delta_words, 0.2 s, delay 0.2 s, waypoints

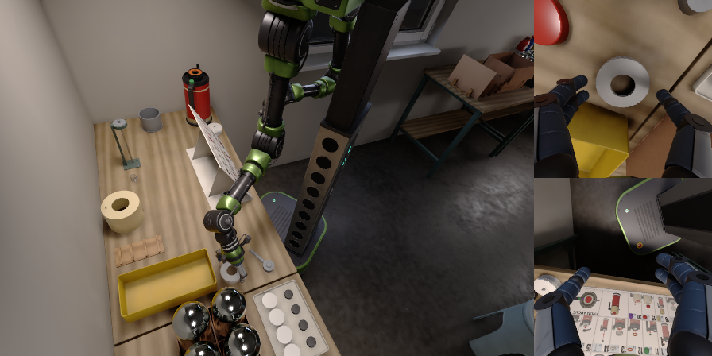R 100 872 1112, 0 100 0, 64 0 -77, 92, tips 0 -55 146, 12 54 147, -12 54 147. L -20 999 446, 0 100 0, 69 0 -72, 96, tips 0 57 145, 12 -56 146, -12 -56 146. Base. Camera 1041, 8 74 67, 99 -11 0

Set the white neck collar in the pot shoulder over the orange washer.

R right 0 tipaway 0 open 1t500500500i500500500m500500500 L down 18 tipaway 0 open 1t500500500i500500500m500500500 B500500500
